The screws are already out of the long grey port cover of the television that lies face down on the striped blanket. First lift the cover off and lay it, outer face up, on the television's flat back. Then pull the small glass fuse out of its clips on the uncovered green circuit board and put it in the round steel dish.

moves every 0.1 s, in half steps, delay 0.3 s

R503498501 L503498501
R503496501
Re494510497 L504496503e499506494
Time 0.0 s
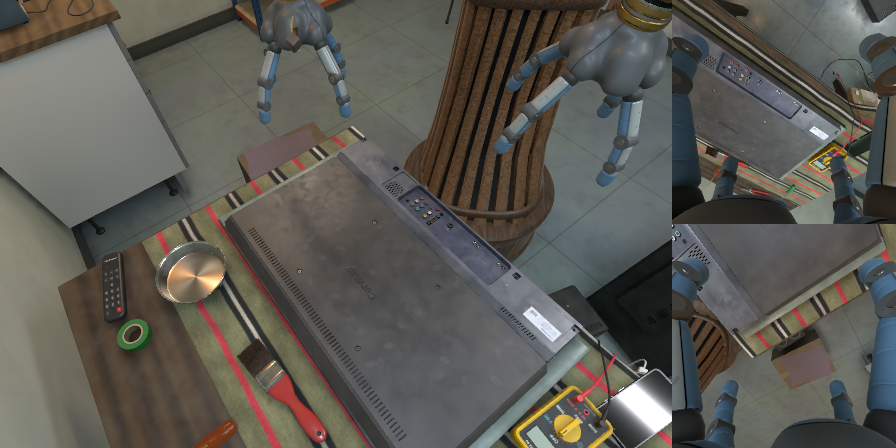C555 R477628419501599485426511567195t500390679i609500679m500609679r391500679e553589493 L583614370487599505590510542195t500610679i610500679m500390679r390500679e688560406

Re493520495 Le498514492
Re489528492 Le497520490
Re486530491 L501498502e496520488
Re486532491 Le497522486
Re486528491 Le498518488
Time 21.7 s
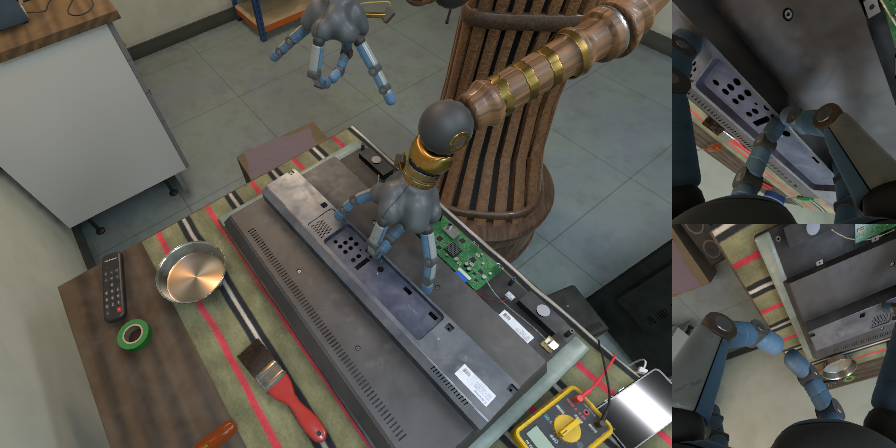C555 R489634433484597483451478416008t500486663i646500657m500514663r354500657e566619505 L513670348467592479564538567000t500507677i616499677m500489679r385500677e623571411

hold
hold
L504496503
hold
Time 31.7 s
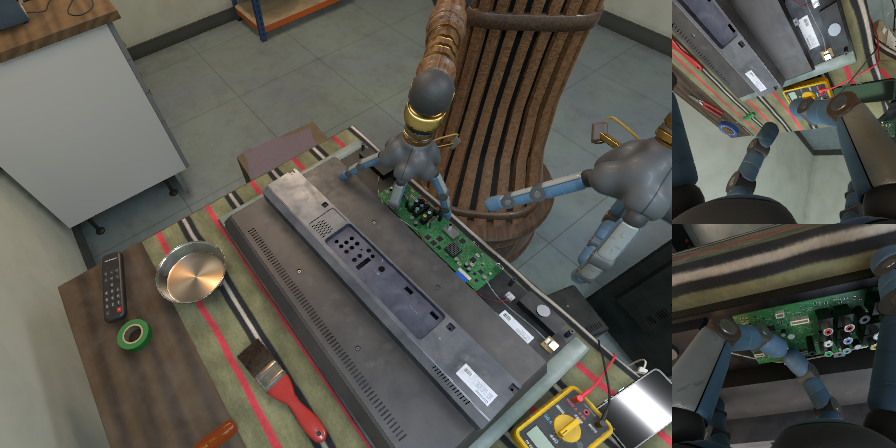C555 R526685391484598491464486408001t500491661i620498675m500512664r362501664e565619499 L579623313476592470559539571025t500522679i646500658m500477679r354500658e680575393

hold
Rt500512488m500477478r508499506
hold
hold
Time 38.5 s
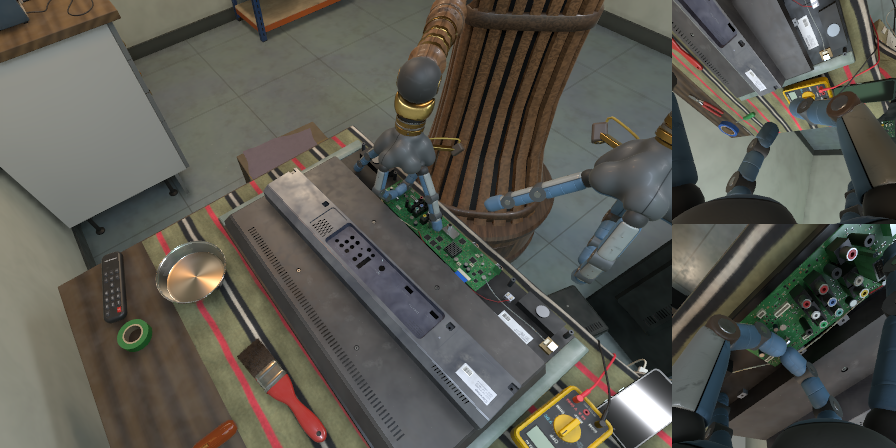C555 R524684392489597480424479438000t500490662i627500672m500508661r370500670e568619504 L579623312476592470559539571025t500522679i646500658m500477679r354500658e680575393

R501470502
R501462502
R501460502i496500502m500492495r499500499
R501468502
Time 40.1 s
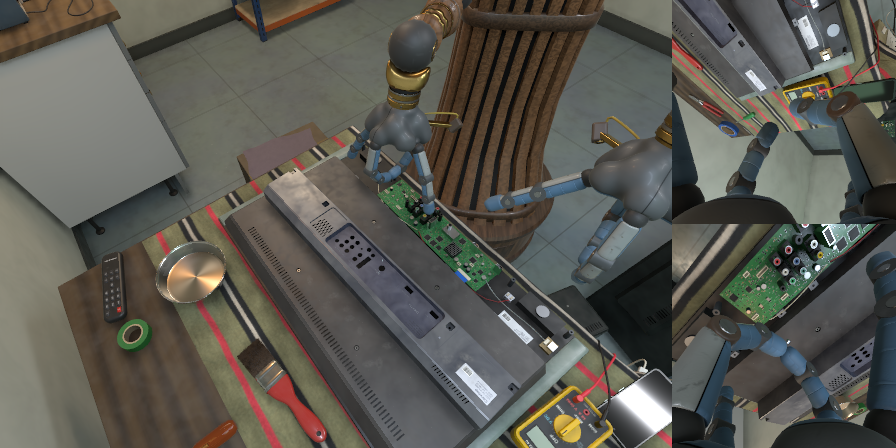C555 R518664389489597480424479438000t500490662i616500677m500508662r380500676e564619498 L579623313476592470559539571025t500522679i646500658m500477679r354500658e680575393

R416470465496498514500
R412478463494498514500
R410482464494498514500
R410484464494498514500
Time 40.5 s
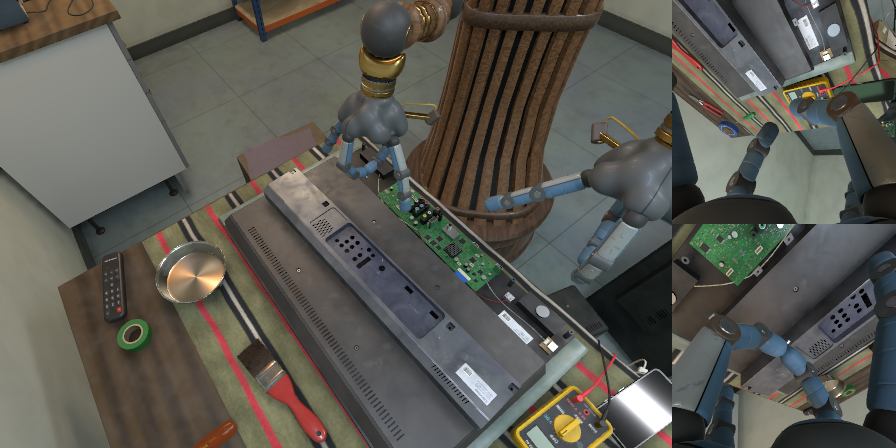C555 R503653383485597479426475438000t500490662i616500677m500508662r380500676e556618488 L579623312476592470559539571025t500522679i646500658m500477679r354500658e680575393

R412486463494500514500
R411488461494500514500
R410488462495498512500
R410490462498498508500
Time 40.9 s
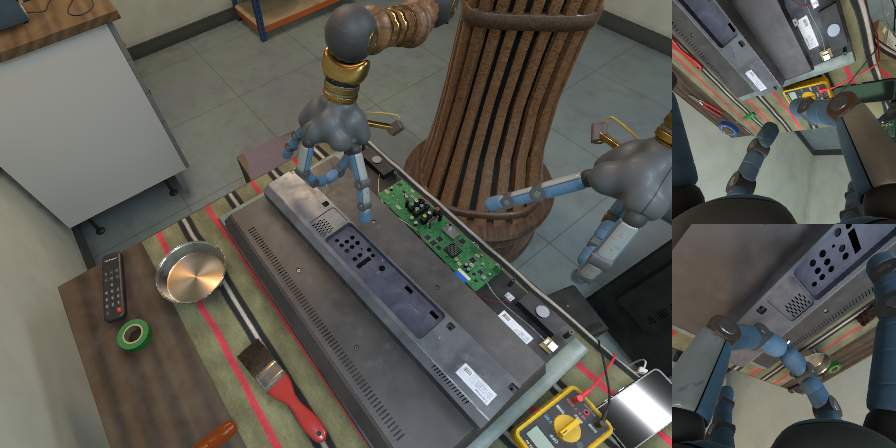C555 R483649374477594475429466438000t500490662i616500677m500508662r380500676e548616478 L579623313476592470559539571025t500522679i646500658m500477679r354500658e680575393

R410492462
R410494462e436464448
R410496462500500500500
R408496463
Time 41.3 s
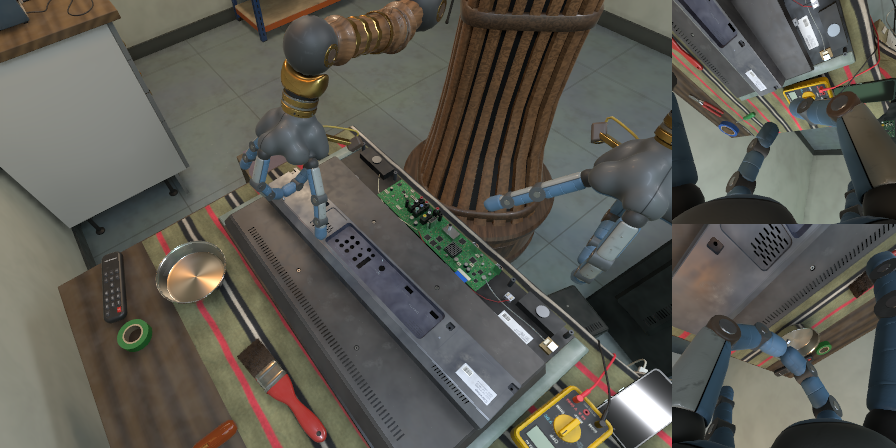C555 R462647365470591473433460438000t500490662i616500677m500508662r380500676e539612469 L579623313476592470559539571025t500522679i646500658m500477679r354500658e680575393

R410496462499500498500
R410498462
R411498461500500500500
R412498463502500499500
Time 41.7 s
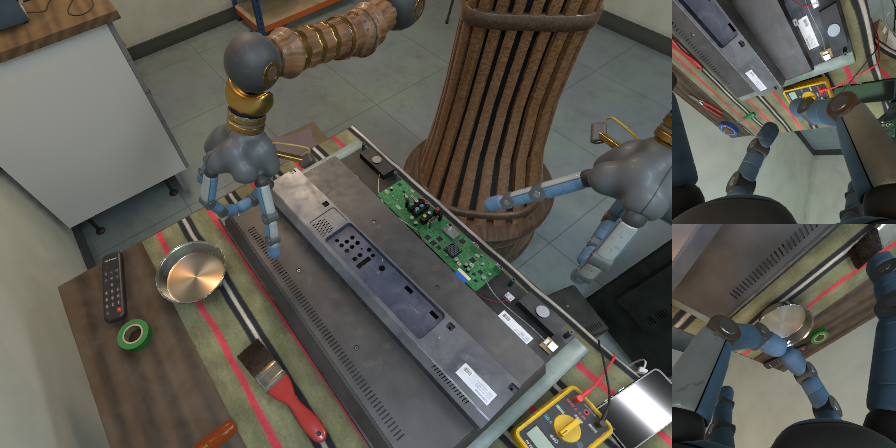C555 R442647356470592474433460438000t500490662i616500677m500508662r380500676e525603457 L579623313476592470559539571025t500522679i646500658m500477679r354500658e680575393

R419498466
R430498471
R451496481
R472494490500500500500
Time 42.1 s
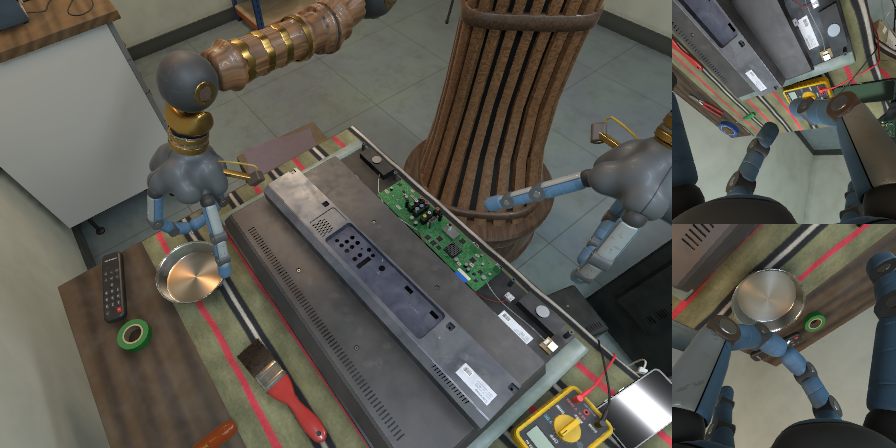C555 R421647347472593475432462437000t500490662i616500677m500508662r380500676e510588444 L579623313476592470559539571025t500522679i646500658m500477679r354500658e681576393

R489496497
hold
hold
hold
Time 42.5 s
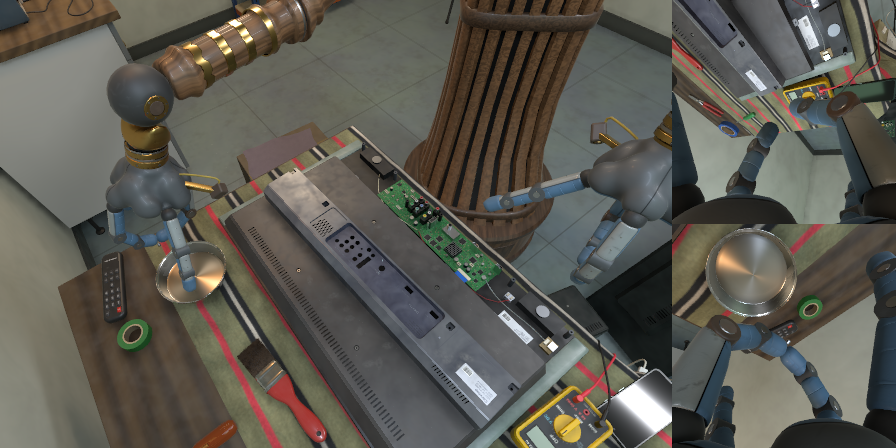C555 R409648342473593475432463437000t500490662i616500677m500508662r380500676e500573437 L579623313476592470559539571025t500522679i646500658m500477679r354500658e681576393

R504498503
R504506503e494496494 L501506502e491502496
R504518503e494510494 L504518503e491516496
R504530503e494524494 L504532503e494530497
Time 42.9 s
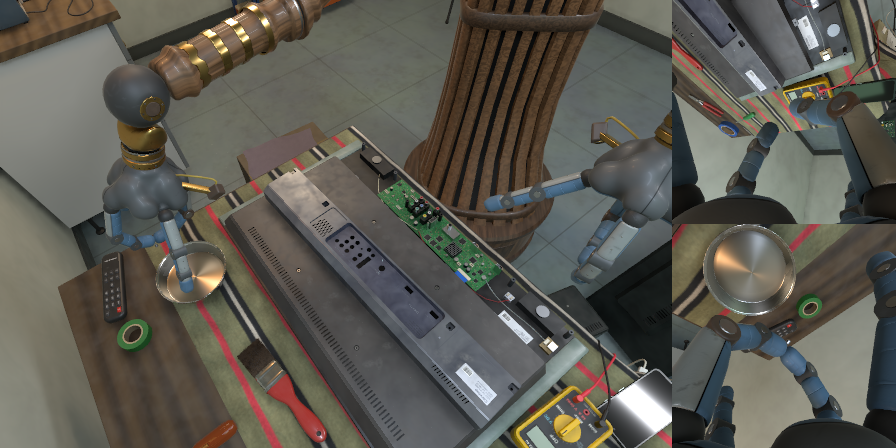C555 R408647342473593475432463437000t500490662i616500677m500508662r380500676e500572436 L579623313476592470559539571025t500522679i646500658m500477679r354500658e681576393

R504540503e496530493 L503544501e492538498
R502550504e495528491 L503554501e491542500
R504546503e495528491 L502546504e493540499
R504538503e495528491 L502540504e494538497
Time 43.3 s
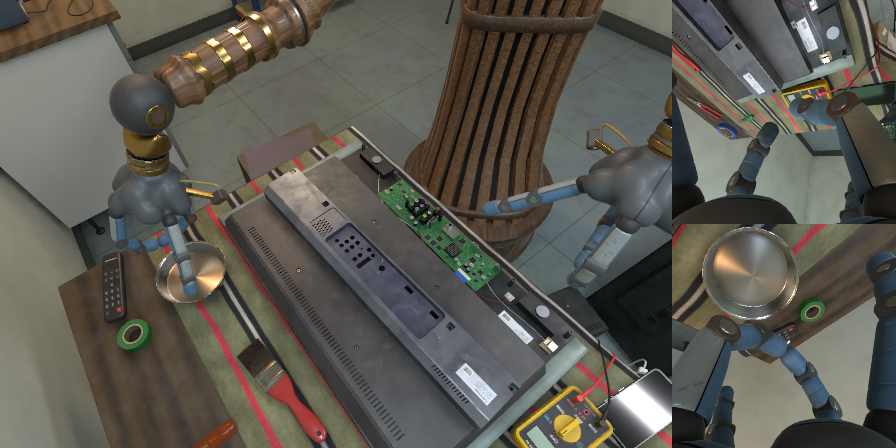C555 R409652342473593475432463437000t500490662i616500677m500508662r380500676e499577436 L579627313476592470559538571025t500522679i646500658m500477679r354500658e681580393

R504536503e496530493 L504538503e494536497
R504538503e496530493 L504540503e492538498
R502538504e496530493 L503540501e492538498
R502538504e495530491 L503542501e492538498
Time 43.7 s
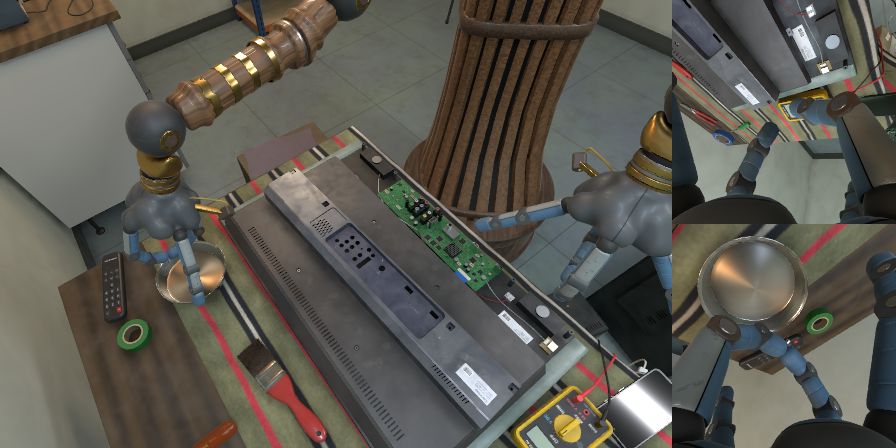C555 R409663342473593475432463437000t500490662i616500677m500508662r380500676e499586436 L578638313476592470559538571025t500522679i646500658m500477679r354500658e680590394

R504538503e496530493 L504540503e494538497
R504534503e496530493 L502536504e494536497
R504526503e497532495 L502526504e494532494
R504512503e497518495 L503512501e493518495
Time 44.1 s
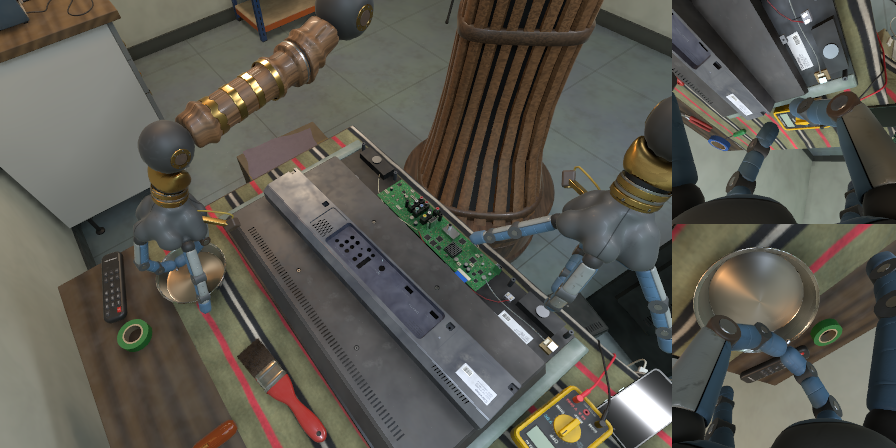C555 R408672342472593475432463437000t500490662i616500677m500508662r380500676e499595436 L579648312476592470559538571025t500522679i646500658m500477679r354500658e680599394

L503502501
hold
hold
hold
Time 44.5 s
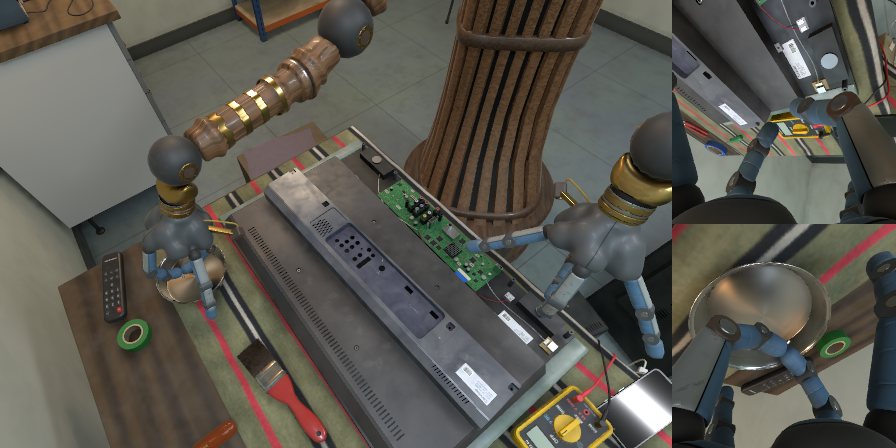C555 R409679342472593475432463437000t500490662i616500677m500508662r380500676e500604436 L579654313476592470559538571025t500522679i646500658m500478679r354500658e681607393

R503498501
R503506501
R503514501498502501500
R502520504
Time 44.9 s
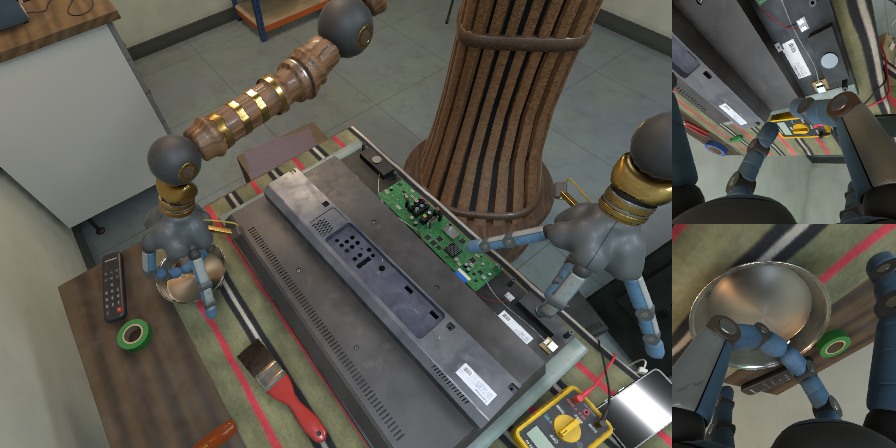C555 R409679342473593475432463437000t500490662i616500677m500508662r380500676e500604436 L579654313476592470559539571025t500522679i646500658m500477679r354500658e680607393

R502522504
R501518502
R504514503
R504508503
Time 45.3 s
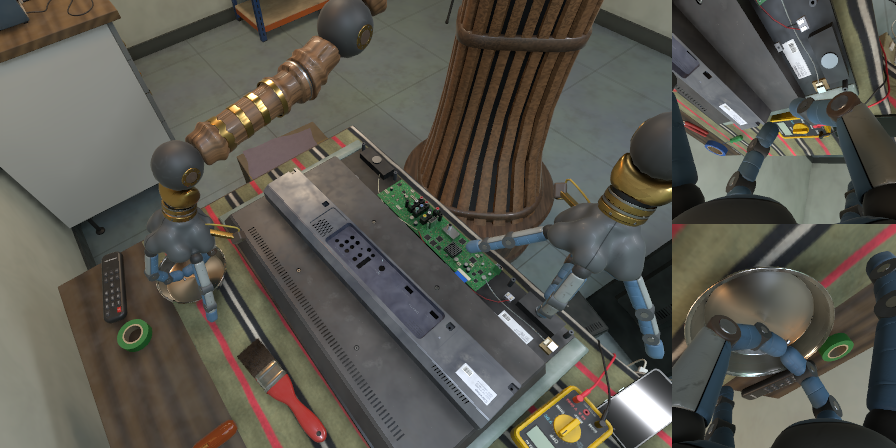C555 R409682342472593475431463438000t500490662i616500677m500508662r380500676e499603436 L579654313476592470559539571025t500522679i646500658m500477679r354500658e680607393

R504500503
hold
hold
hold
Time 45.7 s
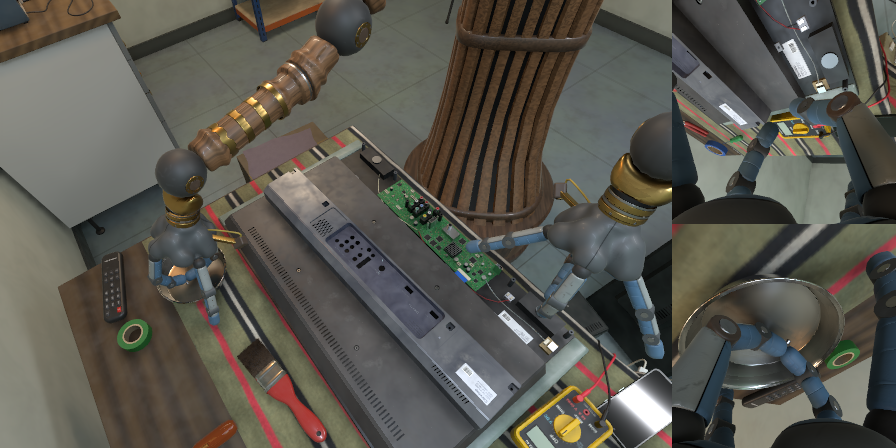C555 R408686342472593475431462438000t500490662i616500677m500508662r380500676e499601435 L579654313476592470559539571025t500522679i646500658m500478679r354500658e680607393

hold
R505496504
R505494504
hold
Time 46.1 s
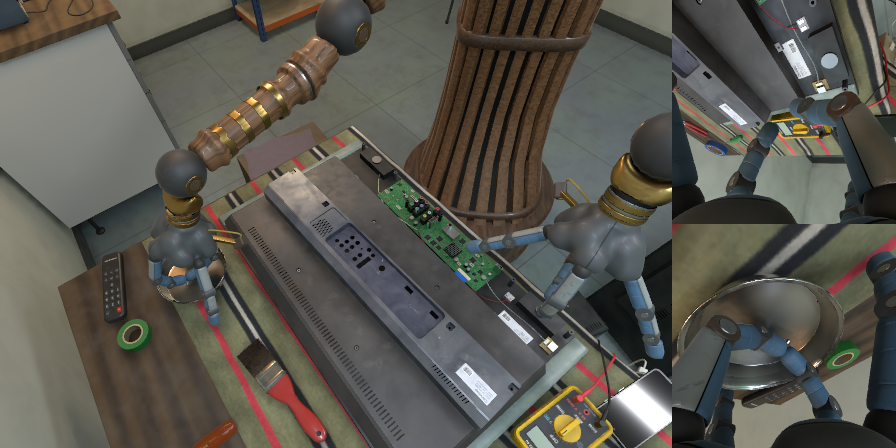C555 R408686342472593475431462438000t500490662i616500677m500508662r380500676e499601435 L579654313476592470559539571025t500522679i646500658m500477679r354500658e680607393

hold
hold
Rt500503497m500496497
Rt500501500m500499500
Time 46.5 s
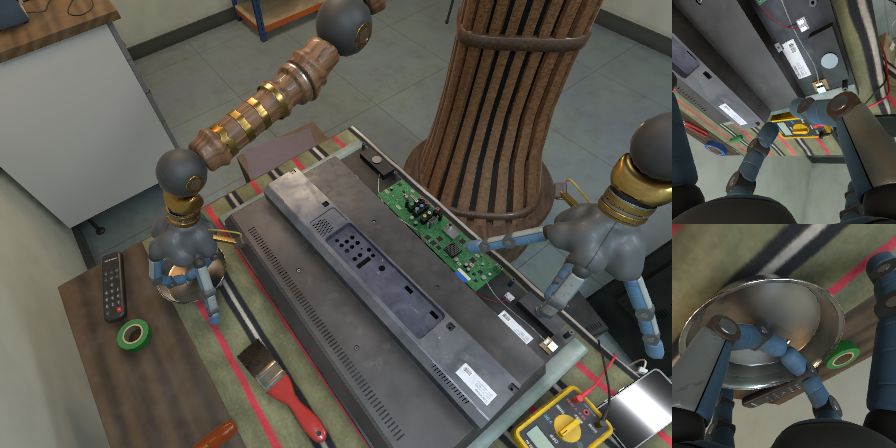C555 R408686342472593475431462438000t500490662i616500677m500508662r380500676e499602435 L579654313476592470559539571025t500522679i646500658m500477679r354500658e680607393

Rt500499500m500501500
Rt500498500m500502500
Rt500495500i507500496m500506500r494500497
Rt500491500i517500490m500511500r485500491
